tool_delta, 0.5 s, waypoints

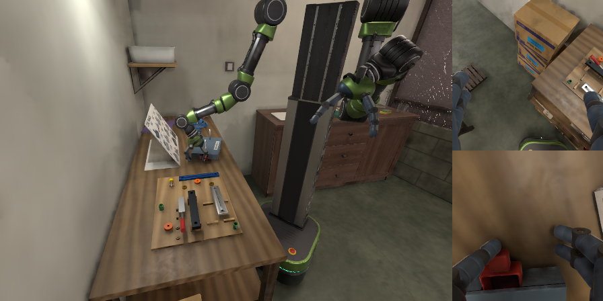R -160 588 1038, -2 100 1, -100 -2 8, 61, tips 0 -40 146, 12 38 146, -12 38 146. L 322 186 537, -38 77 -51, -80 0 59, 126, tips 0 75 145, 12 -74 147, -12 -74 147. Base. Camera 618, 1 45 89, 100 -2 0

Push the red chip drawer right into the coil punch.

R477500501500500500501t500500500i500501500m500501500 L500500501 B500500500
